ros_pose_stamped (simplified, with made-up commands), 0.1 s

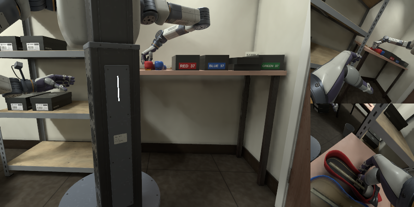R 425 -401 851, 0 0 -100, 49 87 0, 0, tips 15 40 124, 24 53 125, 7 54 125, -10 40 64, -21 40 58. L 237 122 764, -30 -93 -23, -87 36 -34, 96, tips 15 12 123, 21 -106 124, 4 -106 125, -13 -107 122, -28 -104 102. Base. Camera -727 171 854, 85 -47 -21, -49 -87 0
right_pose: {position: {x: 0.4245, y: -0.4007, z: 0.8509}, orientation: {x: 0.255, y: 0.967, z: -0.001, w: 0.002}}
right_gripper: {position: 0.0000}
right_thumb: {thumb_x: 0.0153, thumb_y: 0.0397, thumb_z: 0.1236}
right_index: {index_x: 0.0236, index_y: 0.0531, index_z: 0.1248}
right_middle: {middle_x: 0.0066, middle_y: 0.0536, middle_z: 0.1251}
right_ring: {ring_x: -0.0098, ring_y: 0.0405, ring_z: 0.0642}
right_little: {little_x: -0.0213, little_y: 0.0395, little_z: 0.0579}
left_pose: {position: {x: 0.2374, y: 0.1224, z: 0.7643}, orientation: {x: 0.344, y: -0.707, z: 0.447, w: 0.428}}
left_gripper: {position: 0.0960}
left_thumb: {thumb_x: 0.0150, thumb_y: 0.0120, thumb_z: 0.1231}
left_index: {index_x: 0.0211, index_y: -0.1057, index_z: 0.1242}
left_middle: {middle_x: 0.0040, middle_y: -0.1062, middle_z: 0.1253}
left_ring: {ring_x: -0.0125, ring_y: -0.1069, ring_z: 0.1215}
left_little: {little_x: -0.0281, little_y: -0.1044, little_z: 0.1022}
base: {forward: 0.0000, left: 0.0000, turn_left: 0.000}

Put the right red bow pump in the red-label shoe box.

right_pose: {position: {x: 0.4245, y: -0.4007, z: 0.8599}, orientation: {x: 0.255, y: 0.967, z: -0.001, w: 0.002}}
right_thumb: {thumb_x: 0.0213, thumb_y: 0.0787, thumb_z: 0.0990}
right_index: {index_x: 0.0186, index_y: 0.0334, index_z: 0.1149}
right_middle: {middle_x: 0.0046, middle_y: 0.0328, middle_z: 0.1123}
right_ring: {ring_x: -0.0098, ring_y: 0.0405, ring_z: 0.0611}
right_little: {little_x: -0.0211, little_y: 0.0395, little_z: 0.0567}
left_pose: {position: {x: 0.2373, y: 0.1225, z: 0.7644}, orientation: {x: 0.343, y: -0.707, z: 0.447, w: 0.428}}
